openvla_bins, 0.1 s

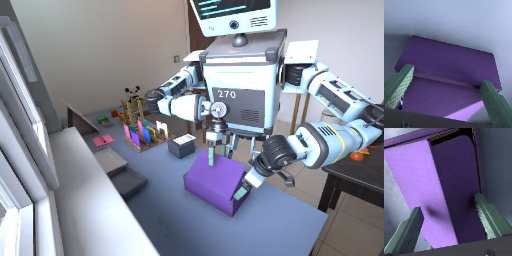R 102 134 721, -5 99 12, 65 -6 76, 69. L 188 214 630, -28 71 64, -65 35 -67, 90. Base. Camera 552, -7 -91 -41

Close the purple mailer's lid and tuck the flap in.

129 133 131 128 128 128 159 128 128 128 128 128 128 209 128 128 128
